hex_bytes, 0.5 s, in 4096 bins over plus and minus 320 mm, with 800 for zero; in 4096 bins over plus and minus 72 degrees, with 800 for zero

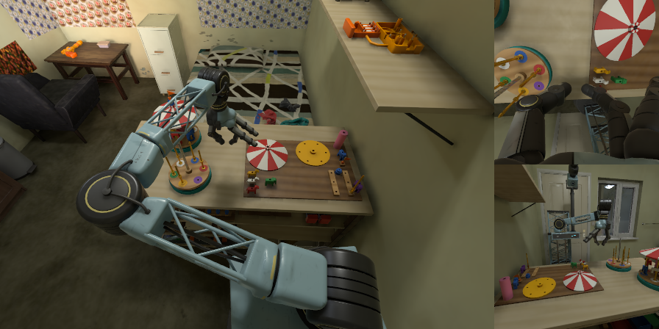R -89 663 644, 8 100 0, 99 -7 -10, 17, tips 0 -22 176, 30 125 157, 0 19 178, -30 125 157. Camera 899, 0 79 61, 100 0 0

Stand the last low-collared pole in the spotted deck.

798B5A86A8037D0A13E21800800800800800800800800800800800800
